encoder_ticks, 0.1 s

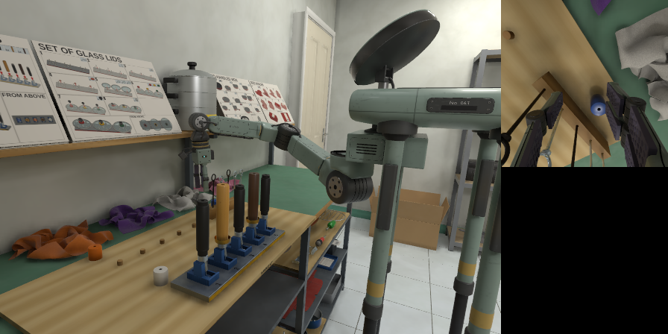R joints 36 110 -84 85 -71 101 -4, 759 69 122, -4 -5 -100, 82 -57 -1, 56. Torso joints 619. Base. Camera 50 986 427, 47 -86 -19, -87 -48 3
2463,3294,1091,3015,1241,3198,1998,56,619,0,0,2048

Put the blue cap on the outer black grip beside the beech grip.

2549,3271,1088,3087,1224,3144,2068,56,619,0,0,2048
